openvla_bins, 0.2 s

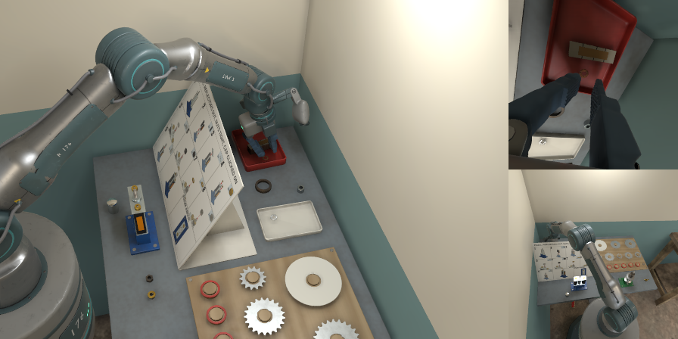R 45 -62 1547, 18 57 80, 91 -40 8, 22. Base. Camera 1145, 4 -68 -73

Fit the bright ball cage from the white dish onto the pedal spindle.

130 143 104 159 111 133 63 128 128 128
